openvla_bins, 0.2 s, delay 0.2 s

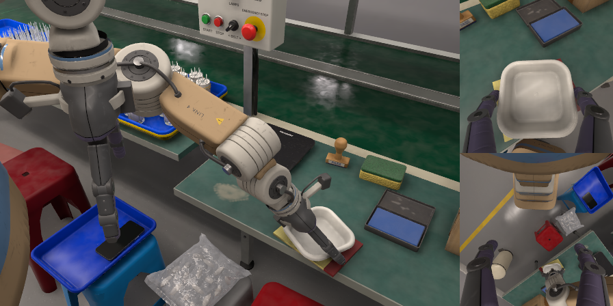R -140 38 483, 1 80 61, -16 -60 79, 126, tips 0 -74 146, 0 74 147. L 176 161 794, 52 51 69, 43 54 -72, 124, tips 0 70 146, 0 -70 148. Camera 1387, -2 -79 -61

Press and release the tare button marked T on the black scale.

128 128 128 128 128 128 255 128 128 128 128 128 128 127 123 126 128 128 128 255 128 128 128 128 128 127
